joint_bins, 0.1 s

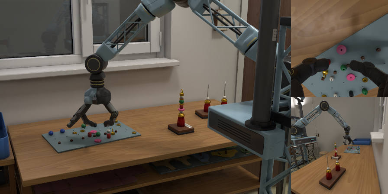R joints -28 50 20 88 -21 46 -6, 623 494 82, -1 0 -100, 47 88 0, 42, tips 0 -34 158, 30 122 159, 0 31 160, -30 124 157. Torso joints 485. Base. Camera -875 940 629, 88 -39 -26, -41 -91 0

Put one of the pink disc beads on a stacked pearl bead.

127 130 128 127 127 127 128 70 128 128 128 128 128 128 128 128 128 128 128 128 128 128 128 128
